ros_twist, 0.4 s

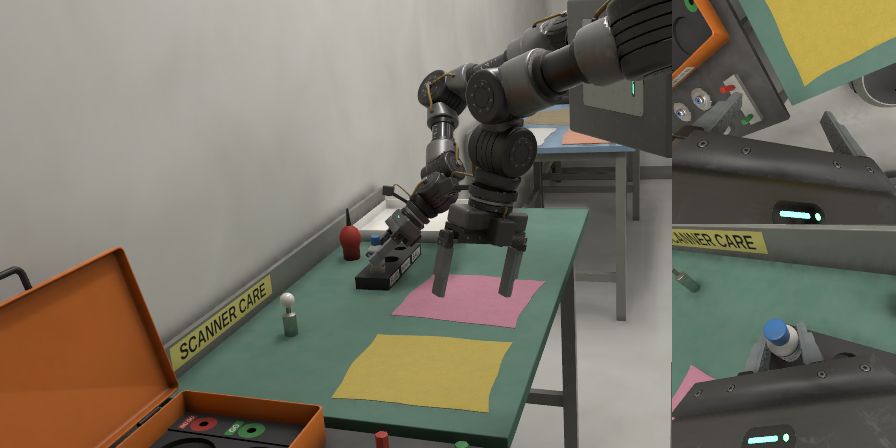R 543 -340 67, 78 -4 -63, -5 -100 0, 35. L 526 310 211, 26 0 -97, -93 -26 -25, 110. Base. Camera 874 1342 625, -14 -95 -27, -98 18 -10

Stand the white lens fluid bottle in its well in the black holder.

right_twist: {linear: {x: 0.000, y: 0.000, z: -0.022}, angular: {x: 0.00, y: 0.00, z: 0.00}}
right_gripper: {position: 0.000}
left_twist: {linear: {x: 0.000, y: 0.000, z: 0.000}, angular: {x: 0.00, y: 0.00, z: 0.00}}
left_gripper: {position: 0.110}
cmd_vel: {linear: {x: 0.000, y: 0.000}, angular: {z: 0.000}}
